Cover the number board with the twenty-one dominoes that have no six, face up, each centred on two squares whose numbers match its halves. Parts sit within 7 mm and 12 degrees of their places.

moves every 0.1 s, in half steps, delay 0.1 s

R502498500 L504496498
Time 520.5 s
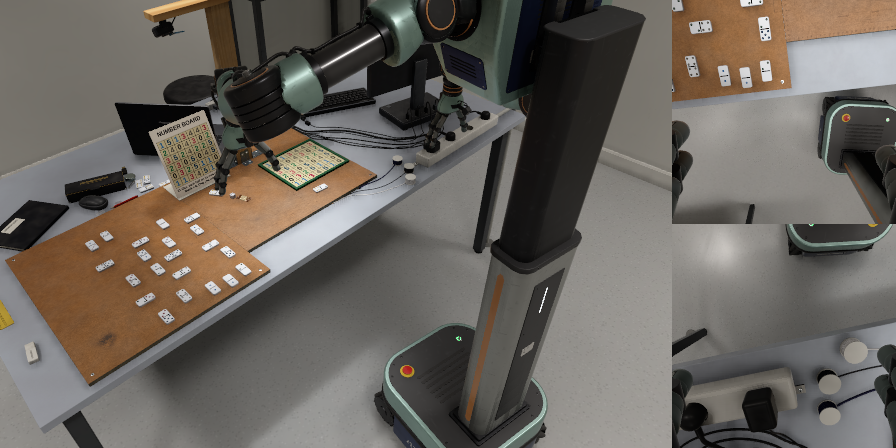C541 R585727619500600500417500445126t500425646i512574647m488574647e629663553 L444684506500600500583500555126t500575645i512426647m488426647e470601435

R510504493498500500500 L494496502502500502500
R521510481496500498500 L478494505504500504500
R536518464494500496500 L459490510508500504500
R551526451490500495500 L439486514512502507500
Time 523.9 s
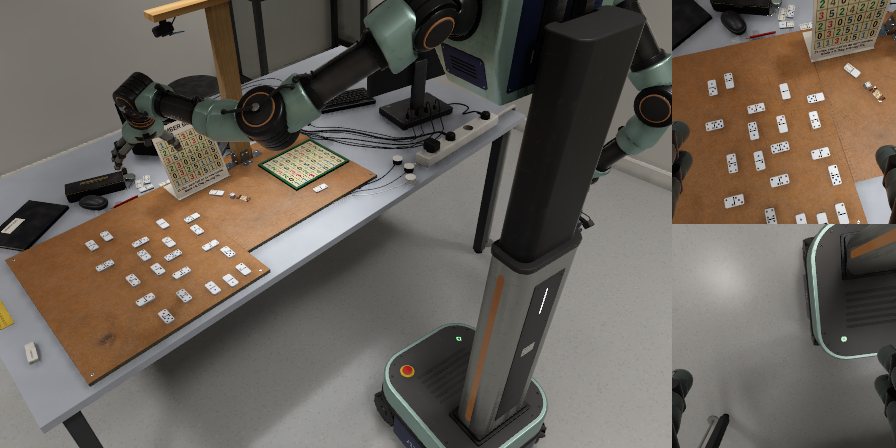C541 R659772539500600500412500452126t500425646i512574647m488574647e676643508 L382676522476587543589502545126t500575645i512426647m488426647e468623462

hold
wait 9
L508498502498510498500t500492500i500509500m500509500
L514500505494524496500t500488500i500512500m500512500
L519504509488540495500t500489500i500511500m500511500
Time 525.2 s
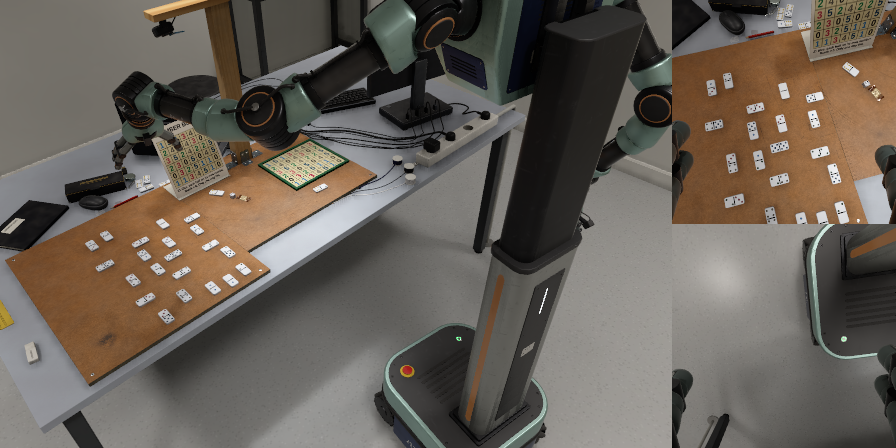C541 R659772539500600500412500452126t500425646i512574647m488574647e676643508 L383676522479588544592502540121t500570646i512432647m488432647e467622464

L525506514484552495500t500492500i500511500m500511500
L531508516480560497500t500493500i500511500m500511500
L533508518478564499500t500494500i500511500m500511500
L535508518478566501500t500494500i500511500m500511500
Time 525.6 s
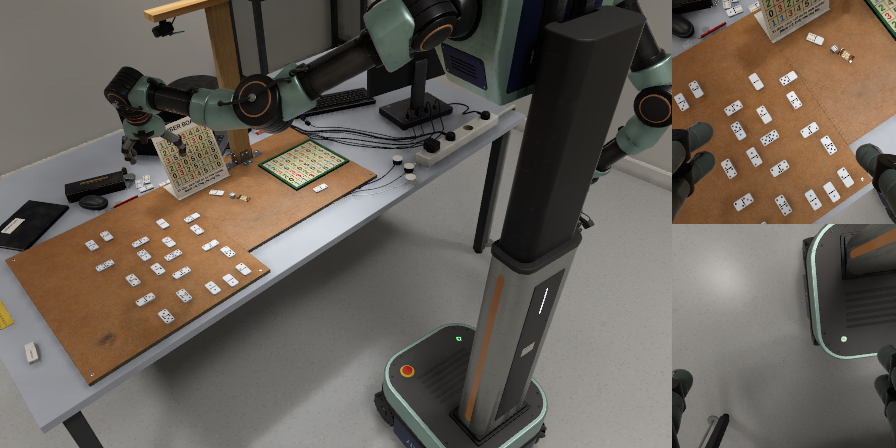C541 R659772539500600500412500452126t500425646i512574647m488574647e676643508 L389679525498593537600502501095t500559646i512446647m488446647e465619479

L535508516478566505500t500493499i500511496m500511496
L535508516478566507500t500492500i500511492m500511492
R502500498 L537508516479568509500t500492500i500513485m500513485
L537508516481566511500t500491496i500511487m500511487
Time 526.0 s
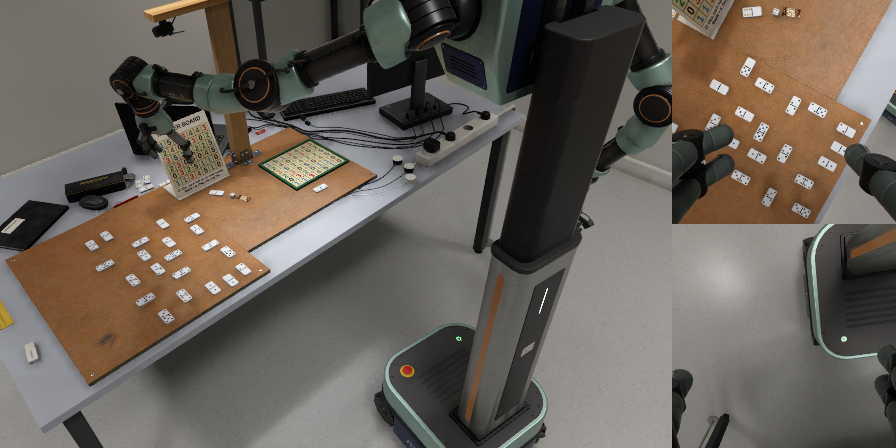C541 R659772539500600500412500452126t500425646i512574647m488574647e676643508 L396681528509598519588501453072t500550646i512461641m488461641e465619489

L537510516483566513500t500491492i500510492m500510492
L535510516485564515500t500491490i500509498m500509498
L533508512489556513500t500488488i500505500m500505500
L527504510491544512500t500490491i500504500m500504500
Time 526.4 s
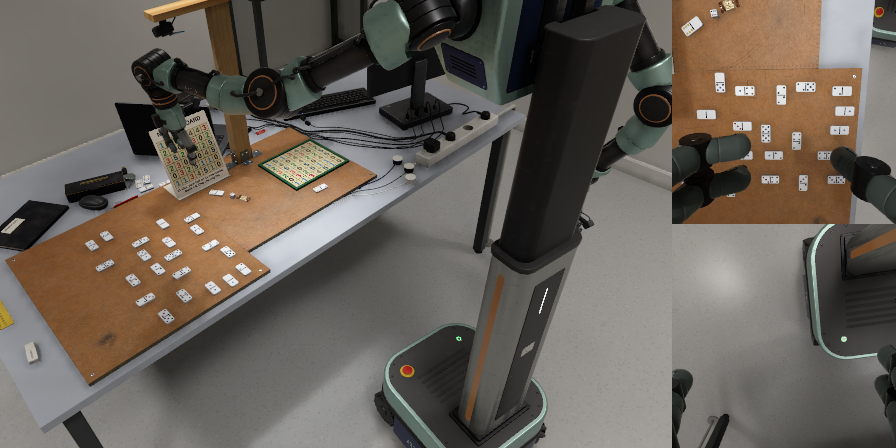C541 R659772539500600500412500452126t500425646i512574647m488574647e676643508 L403684531504600504555501417046t500537637i512474631m488474631e470627489

L518502505496528508500t500492495
Lt500494499
L504498500500504500500t500495500
L502498500
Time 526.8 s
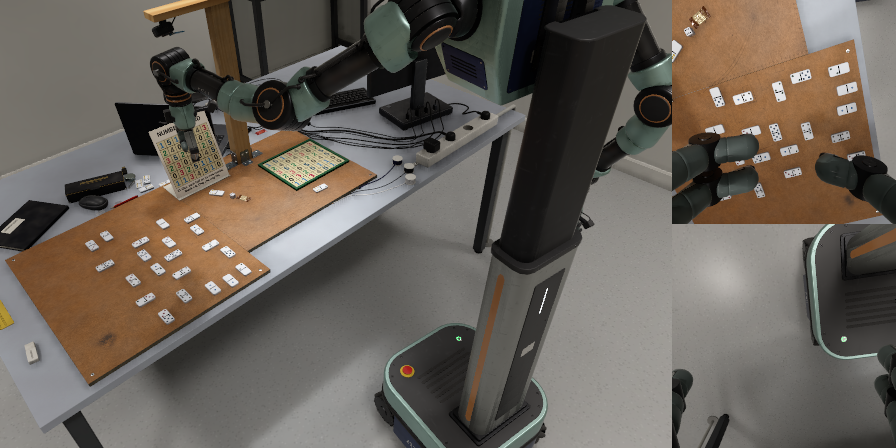C541 R660772539500600500412500452126t500425646i512574647m488574647e676643508 L406685532500600500540500408033t500527630i512477631m488477631e472630488

hold
hold
hold
B503501504
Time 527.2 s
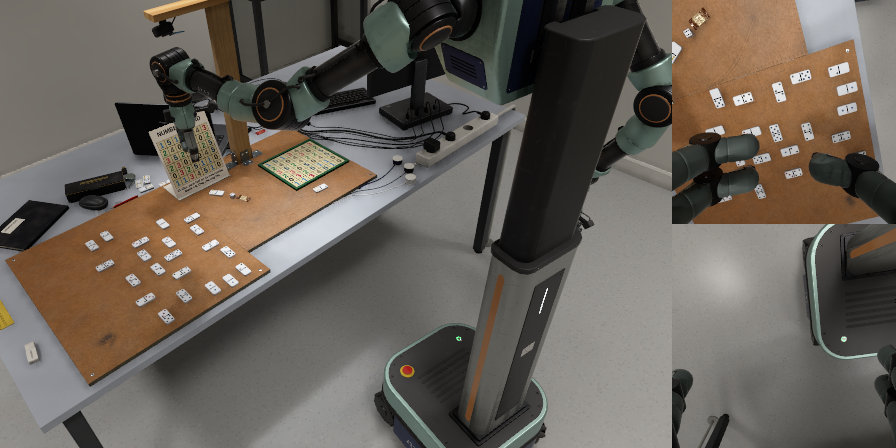C541 R659772539500600500412500452126t500425646i512574647m488574647e676643508 L406685532500600500539500408031t500524630i512477631m488477631e472630488

B512506516
B524512533
B535518549
B543521559
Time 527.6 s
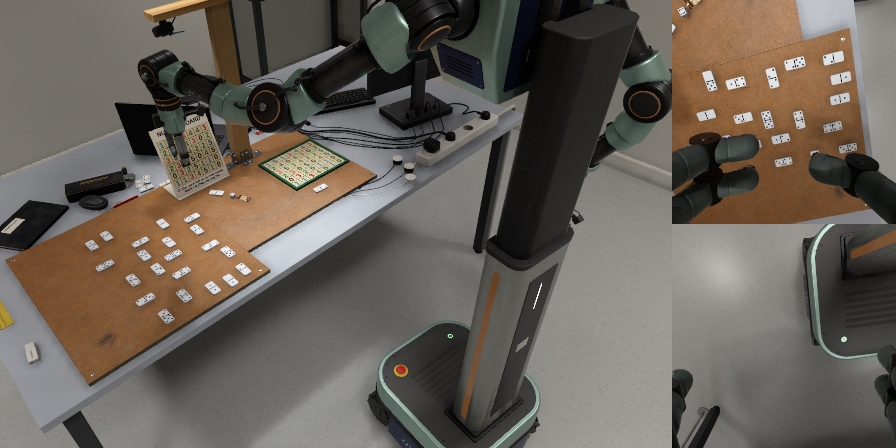C541 R648773549499600500417499444126t500425646i512574647m488574647e666643520 L396683520500600501547501412031t500524630i512477631m488477631e464630482

B547524565
B546524563
B542522559
B535518549
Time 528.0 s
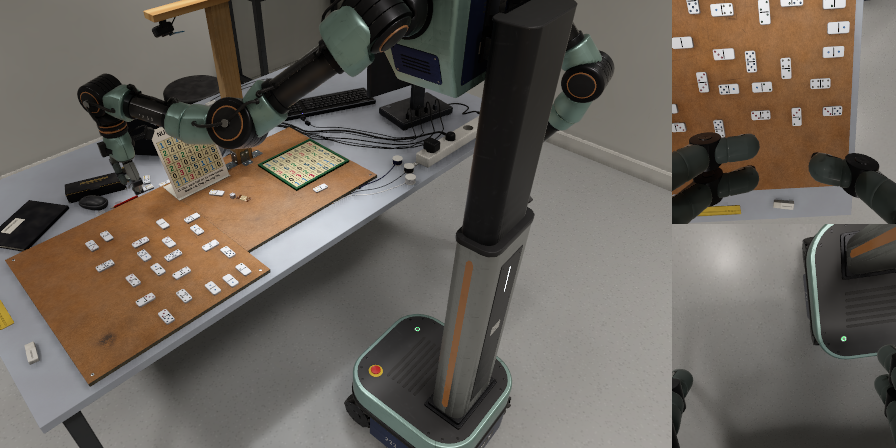C541 R615772569500600500429500430126t500425646i512574647m488574647e640643543 L373685493501600500563500422031t500524630i512477631m488477631e449630467

B523512534
B511506517
hold
hold
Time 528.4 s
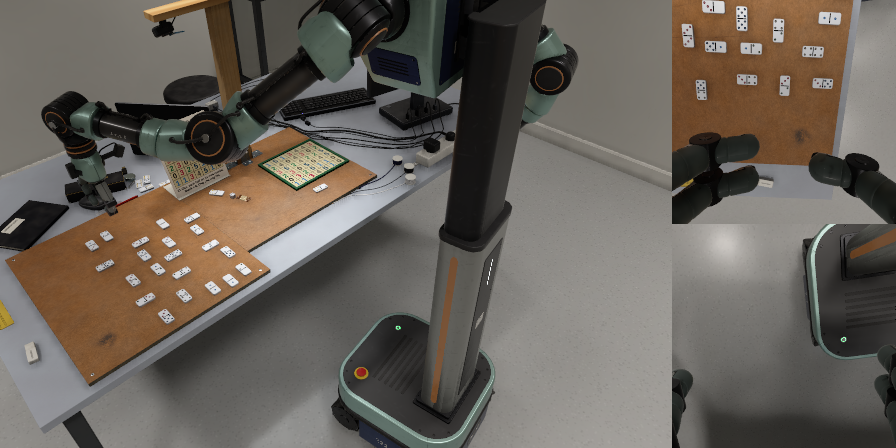C541 R604772573500600500433500425126t500425646i512574647m488574647e631643549 L367685481501600501568500427031t500524630i512477631m488477631e446630461

hold
hold
hold
hold
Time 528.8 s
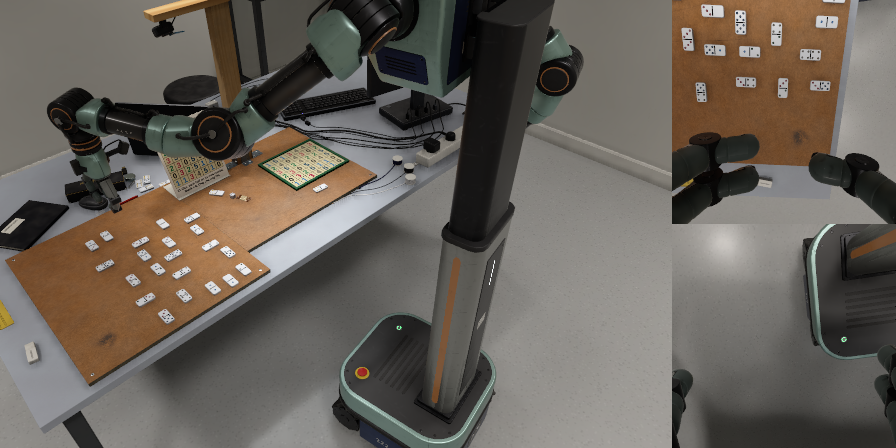C541 R605772573500600500433500425126t500425646i512574647m488574647e631643549 L369684482500600501568500427031t500524630i512477631m488477631e445630462

hold
hold
hold
R504502500
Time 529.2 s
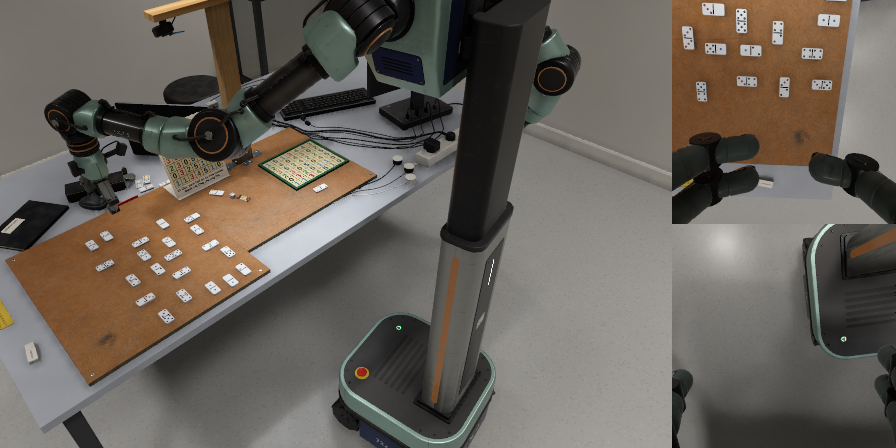C541 R605772573500600500433500426126t500425646i512574647m488574647e631643549 L368685482500600501568500427031t500524630i512477631m488477631e445630462

R502506500e500506500 L502504500e500506502
R500514500e500516500 L500514500e500516500
R500522500e502524500 L502524500e500526500
R500530500e502532500 L502528500e500532500
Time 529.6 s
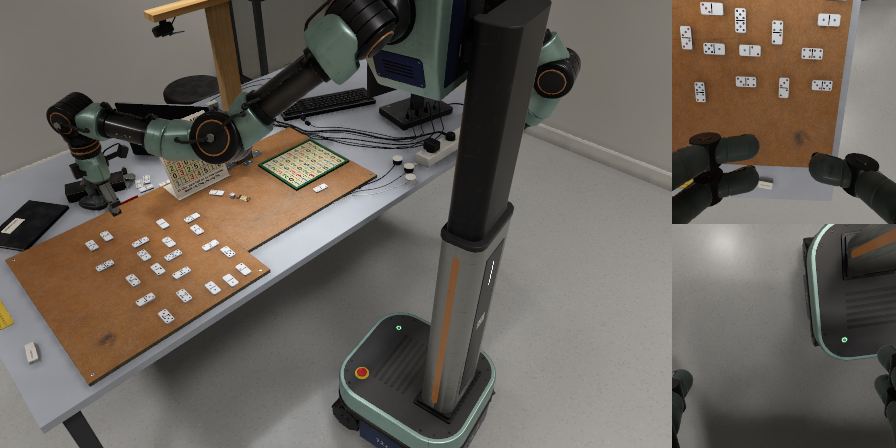C541 R605775573500600500433500426126t500425646i512574647m488574647e631646549 L368688482500600501568500427031t500524630i512477631m488477631e445633462

R502538500e500538500 L502536500e500538500
R502546500e496544502 L504544500e500542502
R502550500e492548504 L504548500e502542502
R502544500e496544502 L502542500e500540502
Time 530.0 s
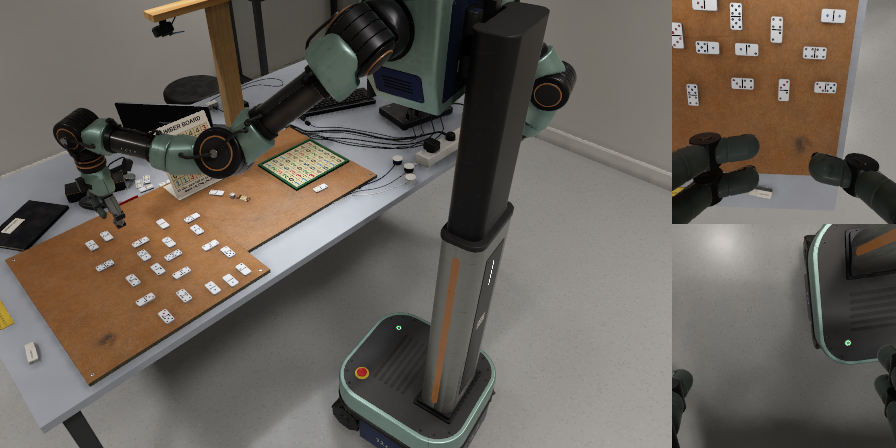C541 R605785573500600500433500425126t500425646i512574647m488574647e630655549 L368698482500600501568500427031t500524630i512477631m488477631e445642462

R500542500e498542500 L502538500e500540500
R502542500e500542500 L502538500e500542500
R502542500e500542500 L502540500e500544500
R502542500e500542500 L502540500e500542500
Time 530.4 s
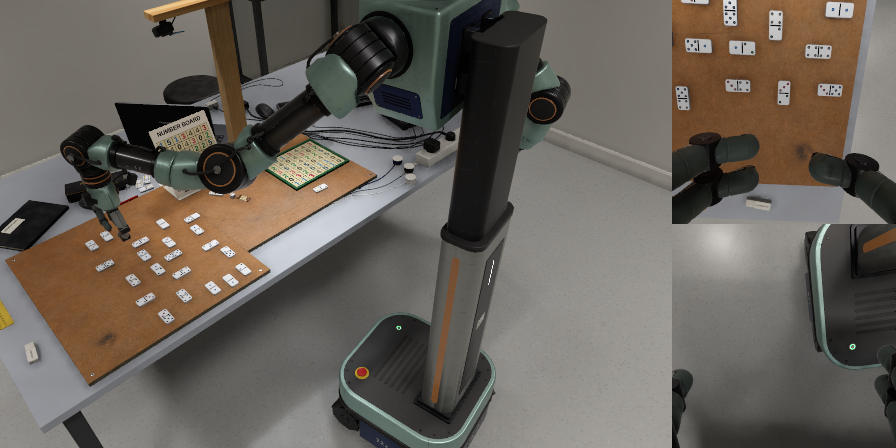C541 R605795573500600500433500426126t500425646i512574647m488574647e630665549 L368707482500600501568500427031t500524630i512477631m488477631e445651462

R502538500e502540500 L502536500e500540500
R502540500e500542500 L502538500e500542500
R502540500e502540500 L502536500e500540500
R500542500e500542500 L504540500e500542500
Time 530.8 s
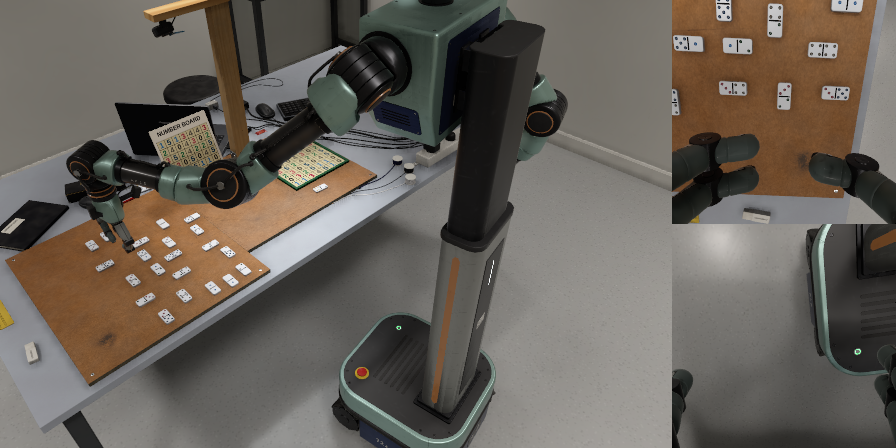C541 R605804573500600500433500425126t500425646i512574647m488574647e630674549 L368716482500600501568500427031t500524630i512477631m488477631e445660462

R502540500e500540500 L504538500e500542500
R502538500e502540500 L502536500e500542500
R502540500e500542500 L502538500e500542500
R502544500e498544500 L502540500e500542500
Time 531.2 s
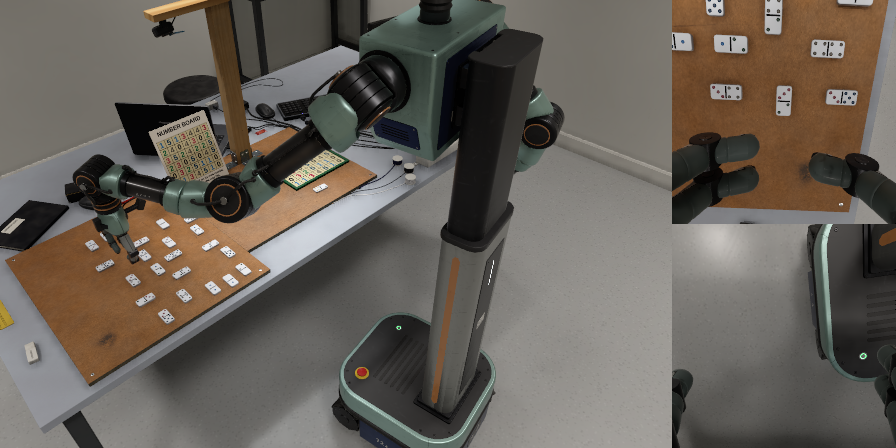C541 R605813573500600500433500426126t500425646i512574647m488574647e630682549 L368725482500600501568500427031t500524630i512477631m488477631e445669462

R500542500e500542500 L502540500e500542500
R500540500e502542500 L502538500e500542500
R502538500e502540500 L502536500e500540500
R502540500e500540500 L502538498e500540500
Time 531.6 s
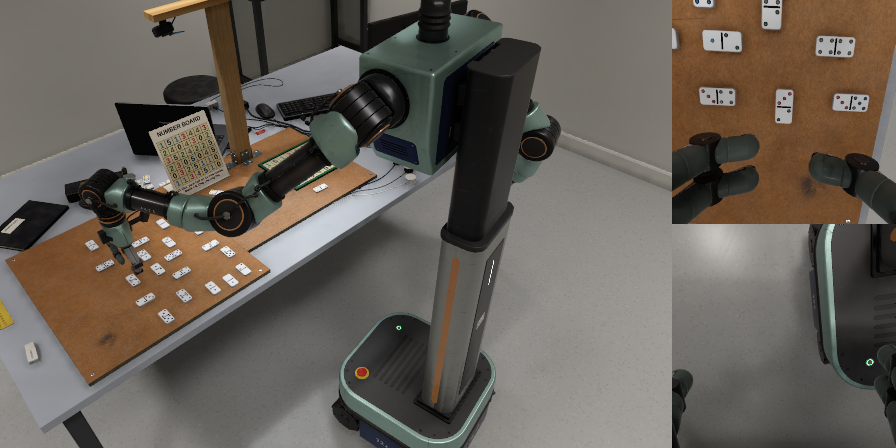C541 R605822573500600500433500426126t500425646i512574647m488574647e630692549 L368734482500600501568500427031t500524630i512477631m488477631e445678462

R502542500e498542500 L502540500e500542500
R500542500e498542500 L502540500e500542500
R500540500e500540500 L502538500e500540500
R502540500e500540500 L502538500e500542500
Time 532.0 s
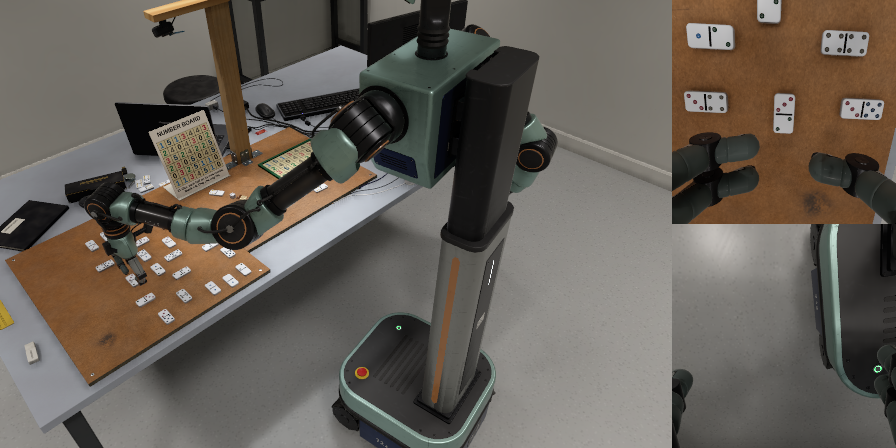C541 R605831573500600500433500426126t500425646i512574647m488574647e630701549 L368743482500600501568500427031t500524630i512477631m488477631e445687462

R502538500e502540500 L502536500e500542500
R502538500e502540498 L502536500e500542498
R500532500e506536498 L502530500e500540498
R500526500e508530496 L502522500e500534498
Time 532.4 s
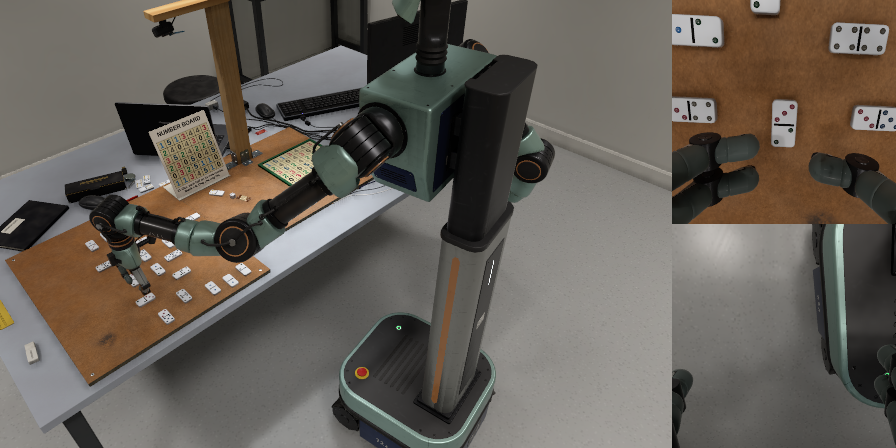C541 R605839573500600500433500426126t500425646i512574647m488574647e630709549 L368751482500600501568500427031t500524630i512477631m488477631e445696462

R502516500e504520498 L502514498e500522498
R502508500
hold
L502500500
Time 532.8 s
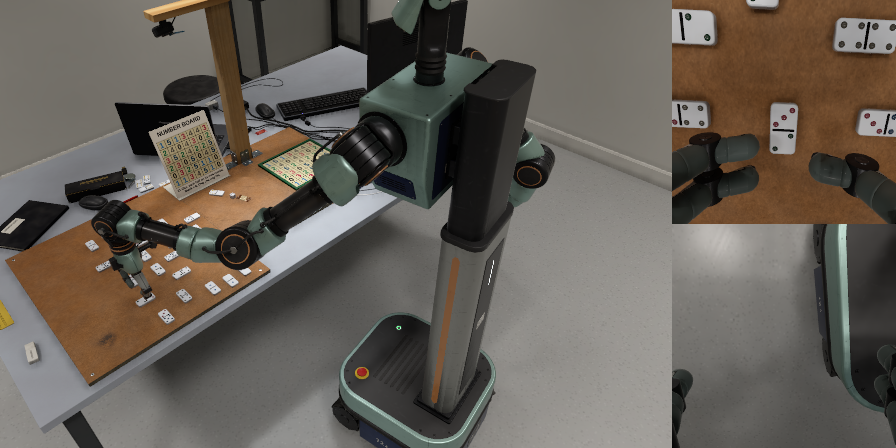C541 R605841573500600500433500425126t500425646i512574647m488574647e631711549 L368753482500600501568500427031t500524630i512477631m488477631e445698462

hold
hold
L506520504
L510542509
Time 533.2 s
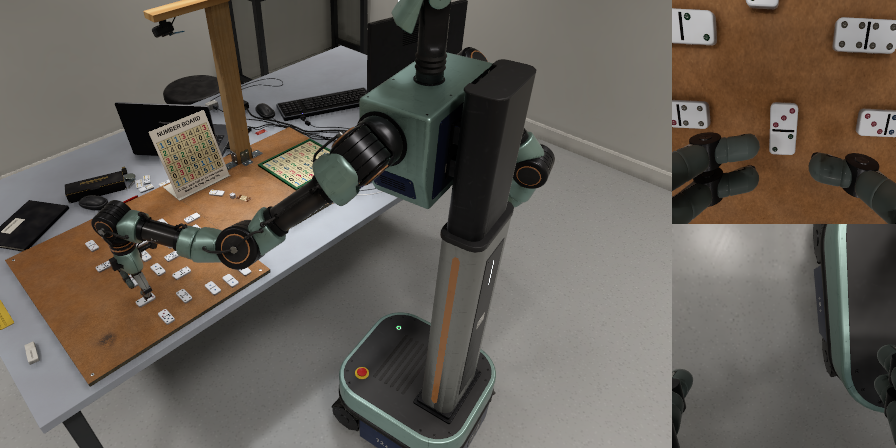C541 R605841573500600500433500426126t500425646i512574647m488574647e631712549 L369755482500600501568500427031t500524630i512477631m488477631e446699462

L508542506498498500500
L504528504
L502512500
hold
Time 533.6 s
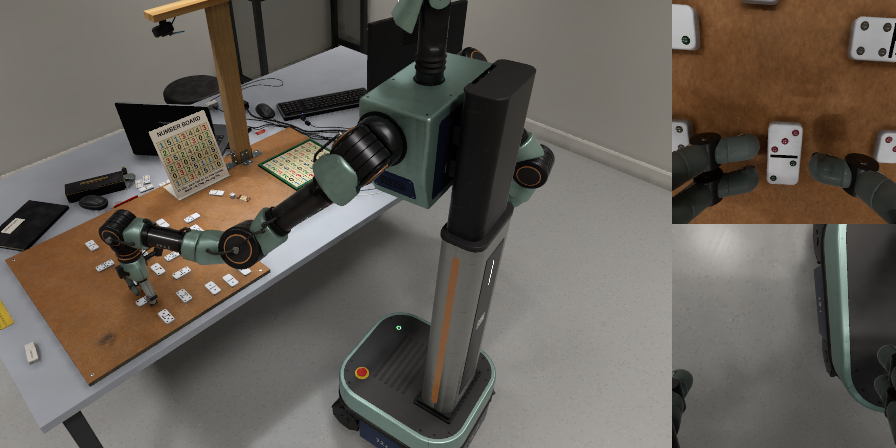C541 R605841573500600500433500426126t500425646i512574647m488574647e631712549 L369762483500600500569499427031t500524630i512477631m488477631e446700464

L502498500
hold
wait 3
L500498500
hold
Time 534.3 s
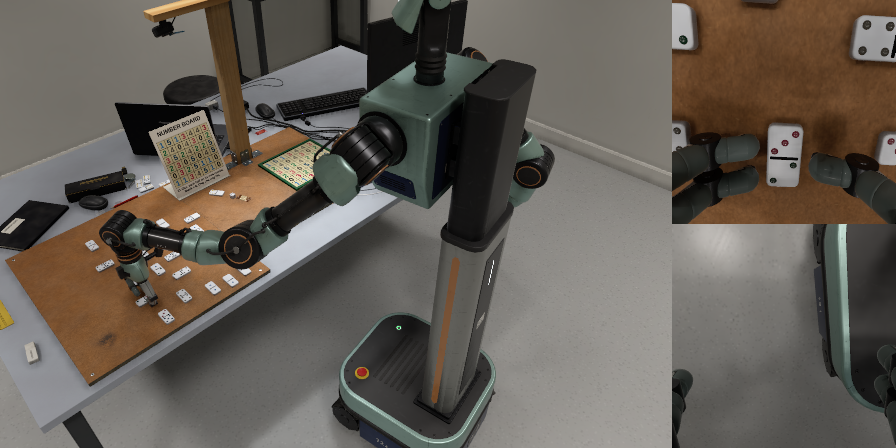C541 R605841573500600500433500426126t500425646i512574647m488574647e631712549 L369762483500600500569500427031t500524630i512477631m488477631e446700464

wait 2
L502500500
L502502500
L502504500
L502504500
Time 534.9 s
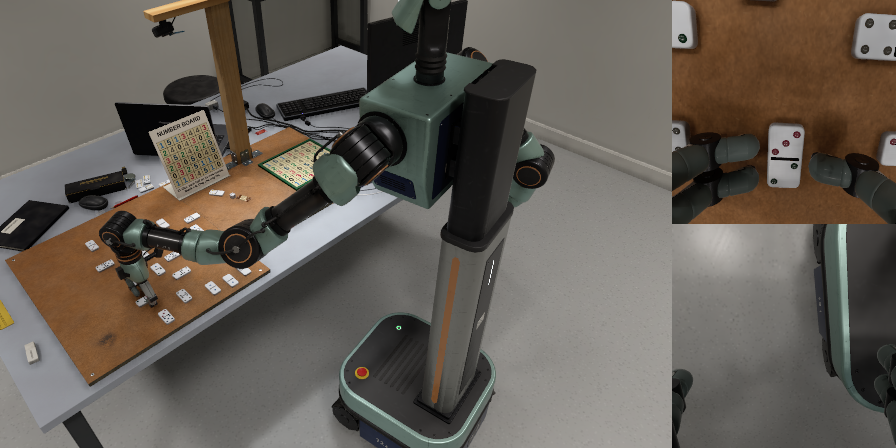C541 R605841573500600500433500426126t500425646i512574647m488574647e631712549 L369763483500600500569500427031t500524630i512477631m488477631e446700465

L502504500
L502504500
L502504500
L502502500
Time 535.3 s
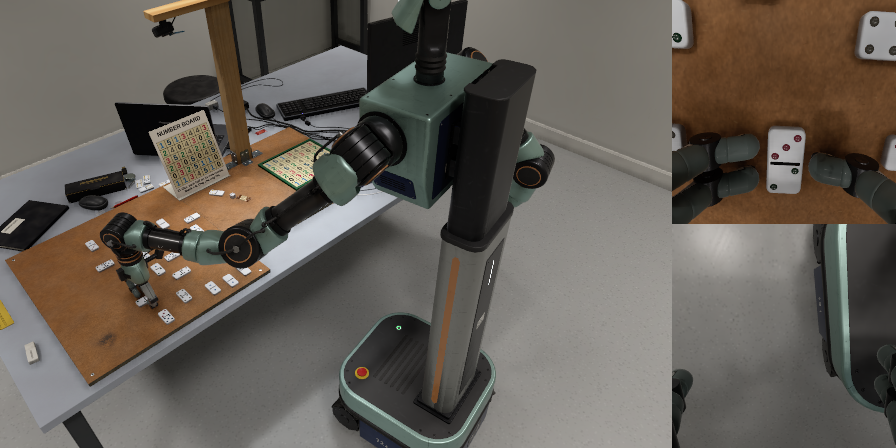C541 R605841573500600500433500426126t500425646i512574647m488574647e631712549 L369764483500600500569500427031t500524630i512477631m488477631e446701465

L502502500
L502504498
L502504498
L502496500
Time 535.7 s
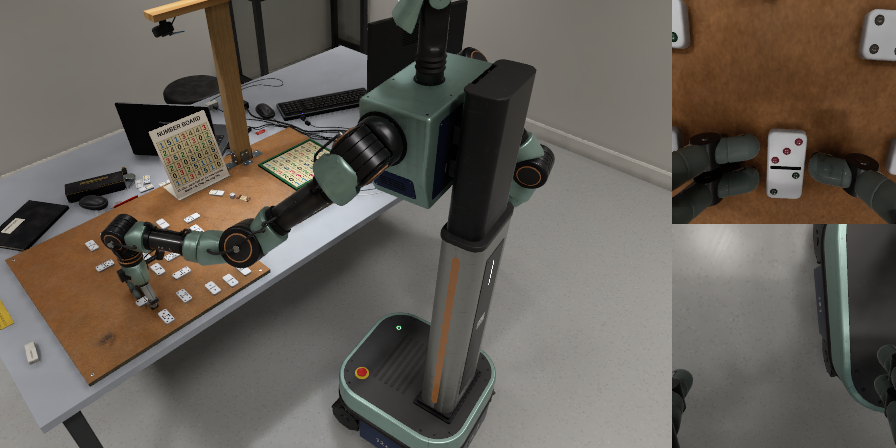C541 R605841573500600500433500426126t500425646i512574647m488574647e631712549 L369765483500600500569500427030t500524630i512477630m488477631e446701465

hold
hold
L502498498
hold
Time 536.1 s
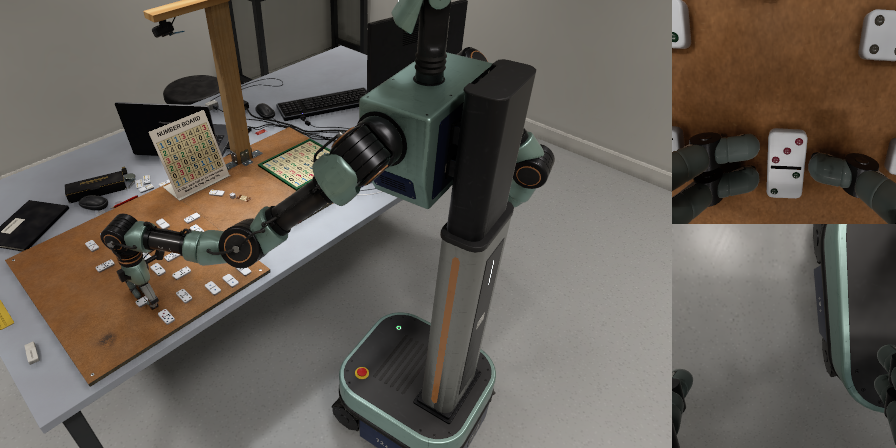C541 R605841573500600500433500426126t500425646i512574647m488574647e631712549 L369765483500600500569500427030t500524630i512477631m488477631e446701465

hold
L502494500t500497500i500505500m500505500
L502490500
Lt500497500i500505500m500505500
Lt500497500i500505500m500505500
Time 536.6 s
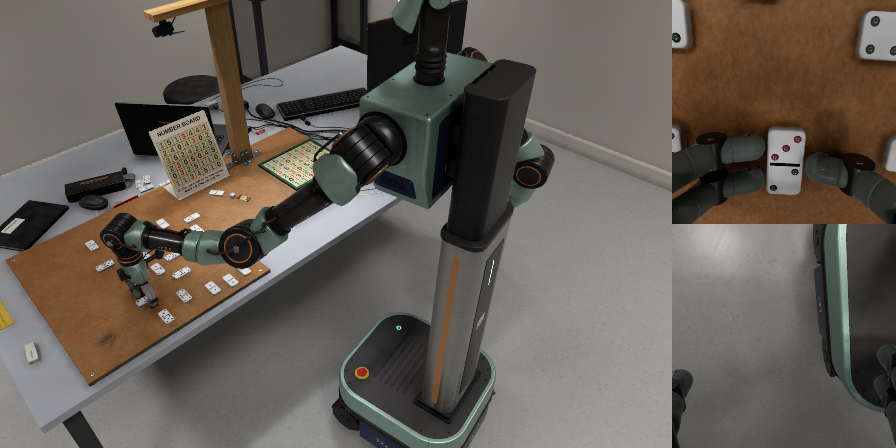C541 R605841573500600500433500426126t500425646i512574647m488574647e631712549 L369764483500600500569500427023t500522630i512481631m488481631e446701465

Lt500497500i500505500m500505500
Lt500496500i500505500m500505500
Lt500500499i500501500m500501500
L502498500t500498498i500501499m500501499
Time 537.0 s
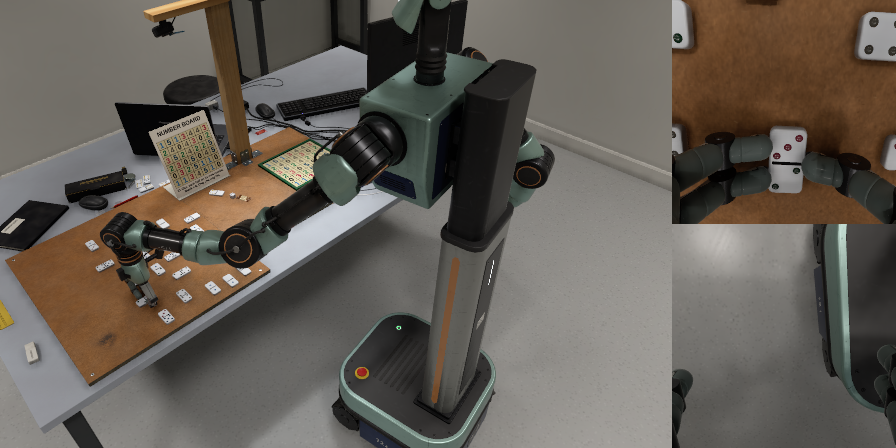C541 R605841573500600500433500426126t500425646i512574647m488574647e631712549 L369764483500600500569500427018t500520630i512485631m488485631e446700465

L502492500i500502498m500502498
L504482502
L509472515500490502500t500496499i500503499m500503499
L516468531500478500500
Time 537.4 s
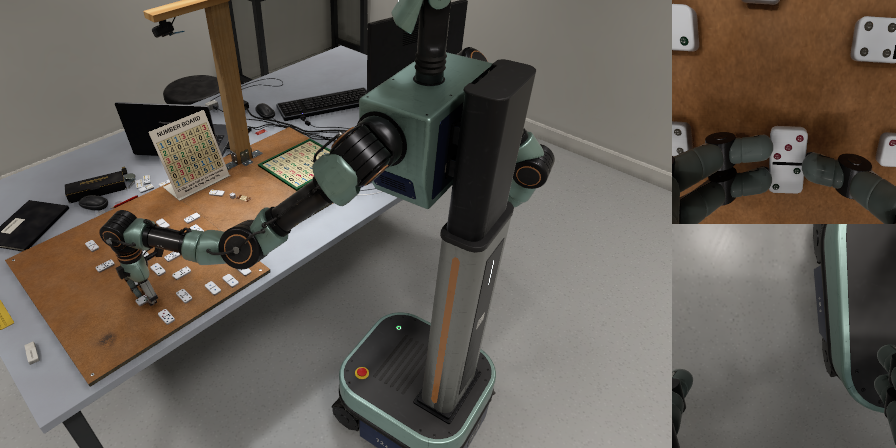C541 R605841573500600500433500426126t500425646i512574647m488574647e631712549 L370761484500600500571500429018t500520630i512485630m488485630e447701464

L527470556502466500500t500496498
L536476572500454500500
L541484585500446500500
L545490593500440500500
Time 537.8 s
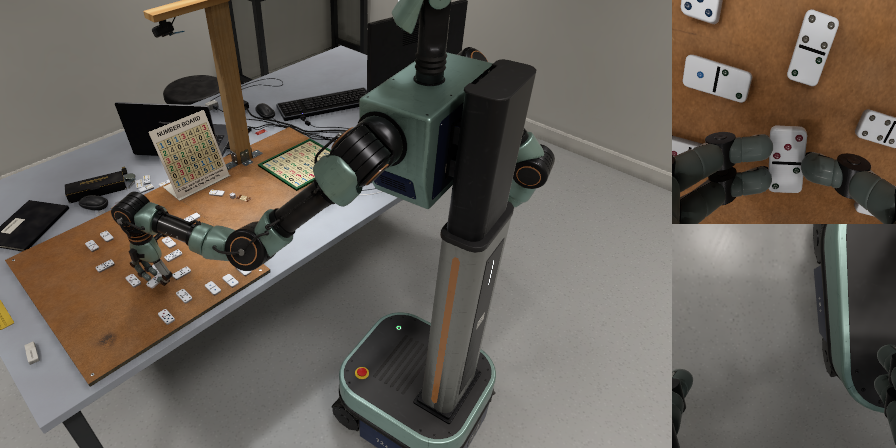C541 R605841573500600500433500426126t500425646i512574647m488574647e631712549 L377756499500600500590500456017t500519630i512485631m488485631e450706469

L545496591500440500500
L547498593500438500500
L545498591500440500500
L546496595502440500500
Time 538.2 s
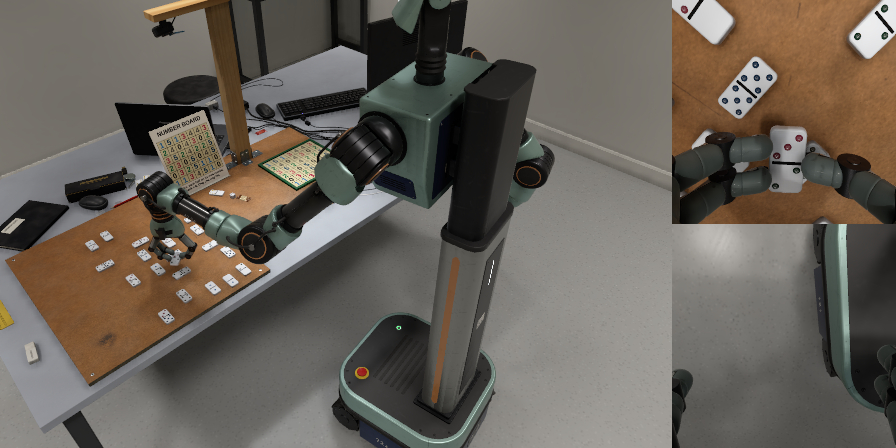C541 R605841573500600500433500426126t500425646i512574647m488574647e631712549 L386756519500600500600500500017t500519630i512485631m488485631e455710482

L545496591500442500500
L545498593500440500500
L545498593500438500500
L545498593502438500500
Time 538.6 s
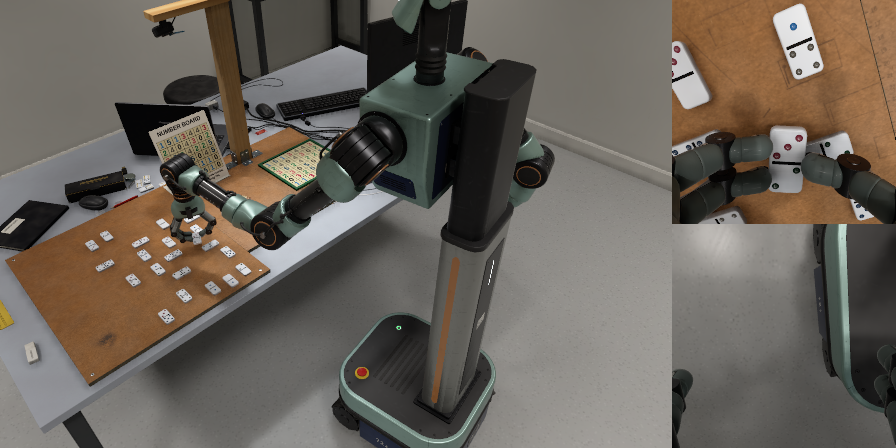C541 R605841573500600500433500426126t500425646i512574647m488574647e631712549 L396756539500600500590500543017t500519630i512485631m488485631e461712496

L545498593502440500500
L545498591500440500500
L543498583500444500500
L540498576500450500500
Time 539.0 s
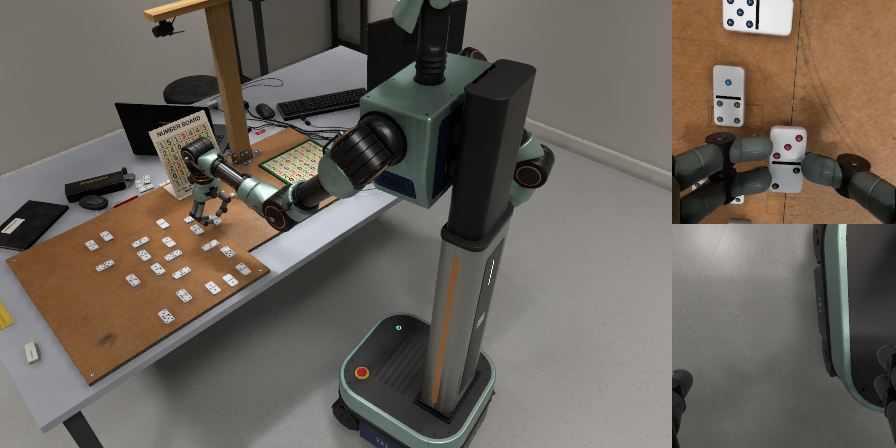C541 R605841573500600500433500426126t500425646i512574647m488574647e631712549 L405756559500600500563500578017t500519630i512485631m488485631e467709511

L529498558500462502500
L518498537500474502500
L509498517502486500500
hold
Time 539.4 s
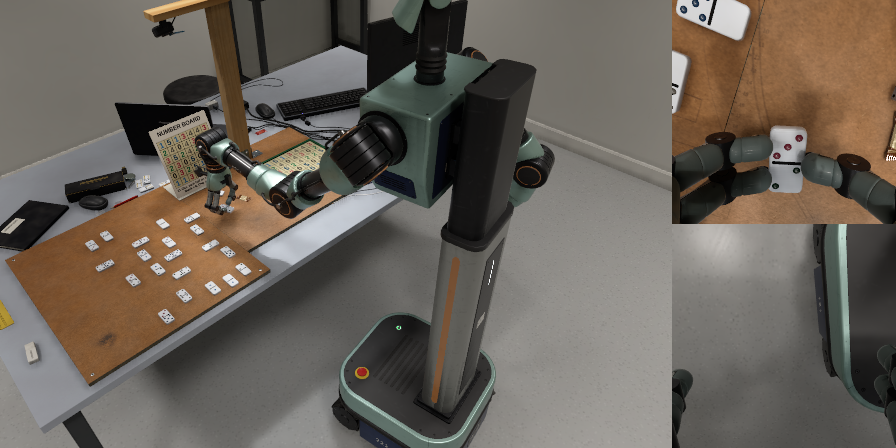C541 R605841573500600500433500426126t500425646i512574647m488574647e631712549 L409756569500600500545500589017t500519630i512485631m488485631e469706517

hold
hold
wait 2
L500498496
hold
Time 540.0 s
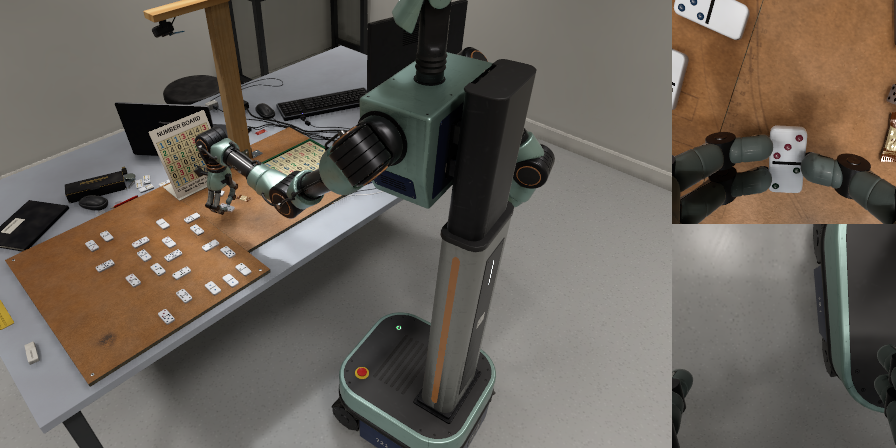C541 R605841573500600500433500426126t500425646i512574647m488574647e631712549 L409756569500600500545500589017t500519630i512485631m488485631e469707517

hold
hold
B501497498
B503488491
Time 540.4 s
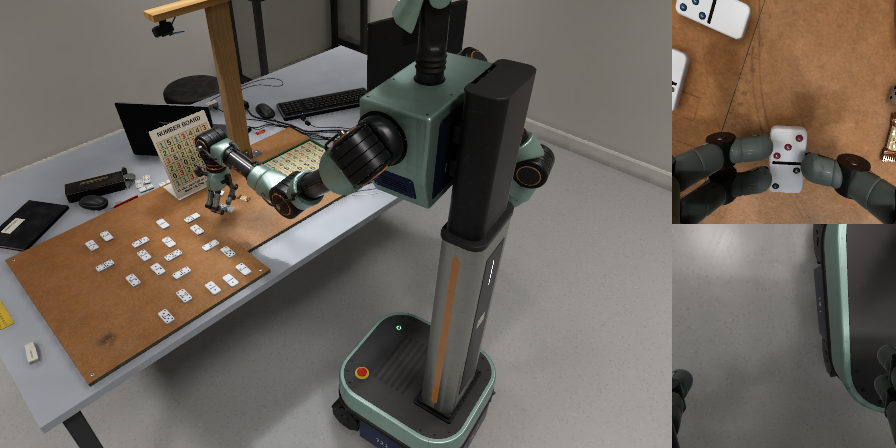C541 R605841573500600500433500426126t500425646i512574647m488574647e631712549 L409756569500600500545500589017t500519629i512485631m488485631e469707517

B505476481
B508463471
B510453463
B512445456
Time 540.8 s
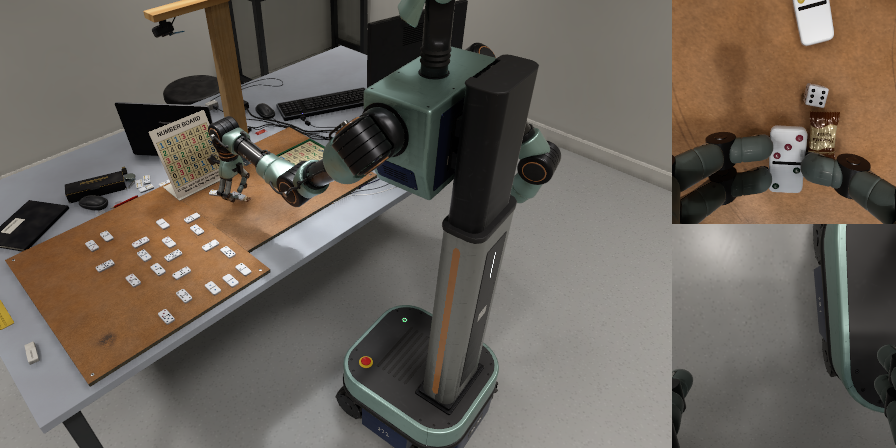C541 R617841583500600500427500431126t500425646i512574647m488574647e640712557 L421756594500600501552499585017t500519629i512485631m488485631e476707538

L504498502 B512441453
B512439452
B512438451
B512442454
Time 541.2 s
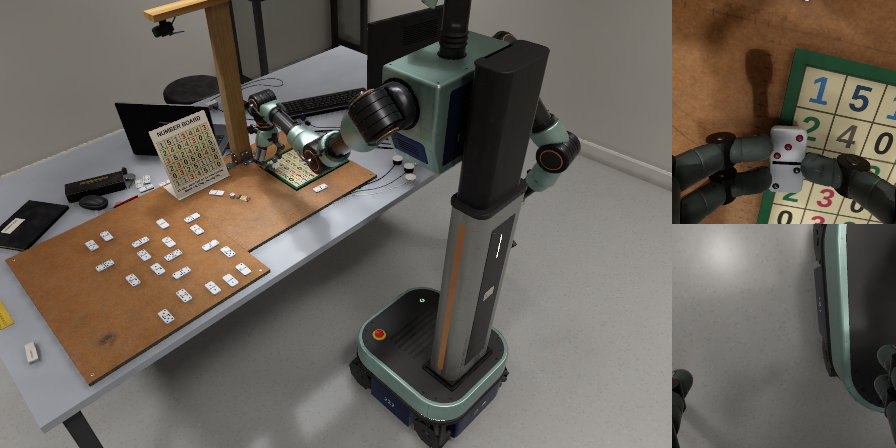C541 R639841598500600500418500443126t500425646i512574647m488574647e658712568 L447756637500600500564500577017t500519629i512485631m488485631e493707573

B510449459
B509457466
B507468474
B505480483
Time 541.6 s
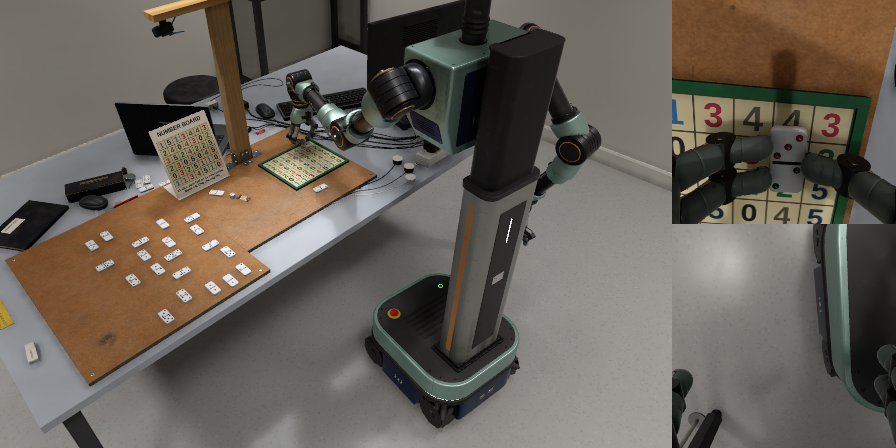C541 R656841607499600500413499451126t500425646i512574647m488574647e672711575 L470756666500600500572500570017t500519629i512485631m488485631e509707597

hold
hold
L496500494 B500500500
L498512492
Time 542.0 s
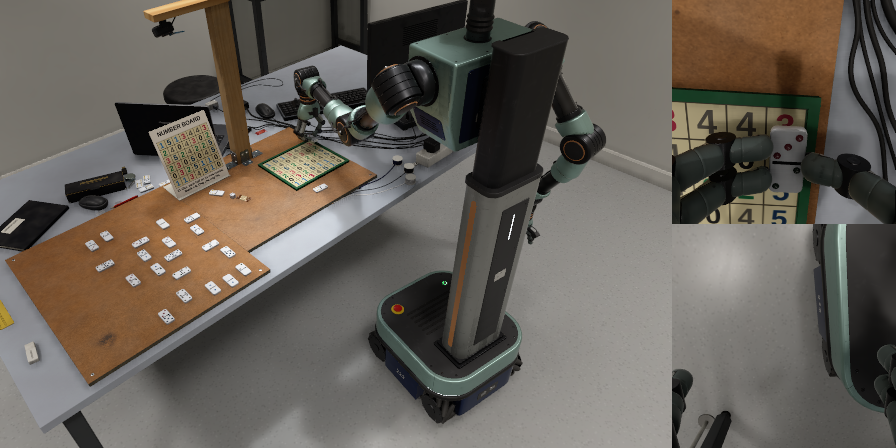C541 R658841607500600500412500453126t500425646i512574647m488574647e674711576 L471756668500600500573500569017t500519629i512485631m488485631e510707600

L500524492
L500528492
L498524494
L498514496t500497499i500504498m500504498
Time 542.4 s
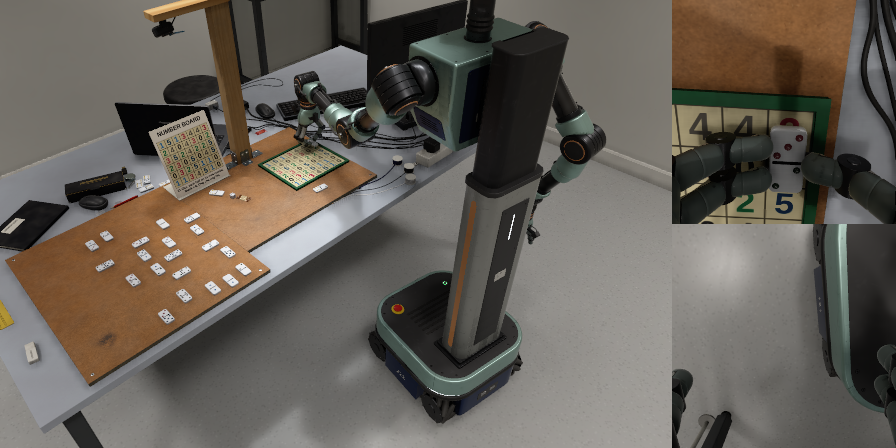C541 R658841607500600500412500453126t500425646i512574647m488574647e674712576 L472762668500600500573500569017t500519630i512485631m488485631e511708598

hold
hold
Lt500498499i500503498m500503498
L500498498t500499500i500501500m500501500
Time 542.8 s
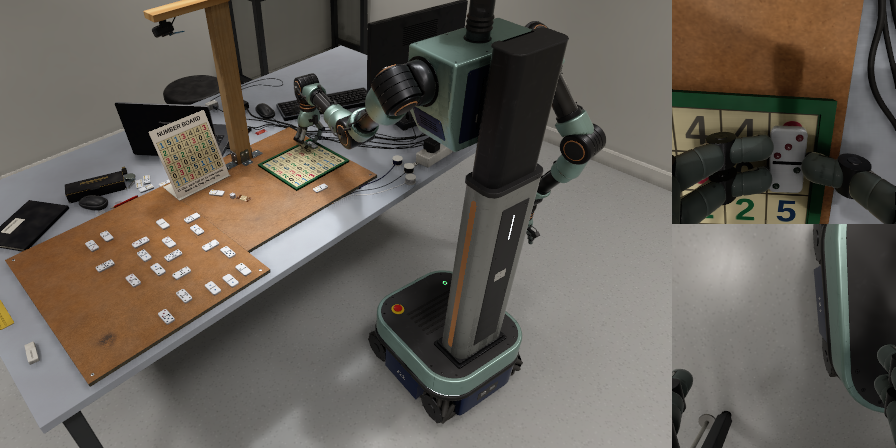C541 R658841607500600500412500453126t500425646i512574647m488574647e674712576 L472762668500600500573500569018t500520630i512485631m488485631e511708598

L500496498t500501500i500499500m500499500
L500494498t500502499i500497500m500497500
L500488500t500504499i500496500m500496500
L498482496t500503500i500494500m500494500
